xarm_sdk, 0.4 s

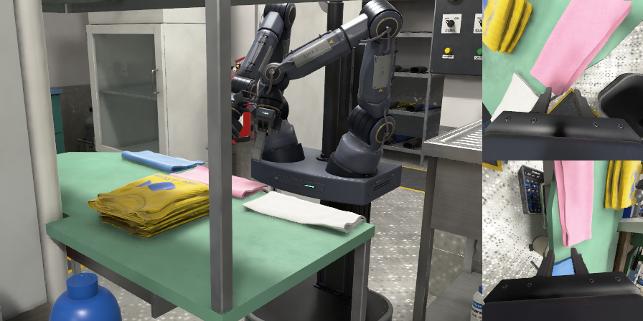R 435 -116 920, 64 5 -76, 76 7 65, 32. L 459 76 937, 42 7 -91, -74 -56 -38, 43. Base. Camera 1456 910 1267, -72 -65 -26, -67 75 0
right.set_servo_cartesian([434.5, -115.5, 919.9, 139.7, 0.2, 94.8])
right.set_gripper_position(248)
left.set_servo_cartesian([459.1, 75.9, 937.1, -157.2, -10.6, -57.4])
left.set_gripper_position(335)
base.move(0.0, 0.0, 0.0)

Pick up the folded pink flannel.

left.set_servo_cartesian([478.7, 59.9, 944.8, -165.9, -12.3, -43.4])
left.set_gripper_position(373)
base.move(0.0, -0.1, 0.0)
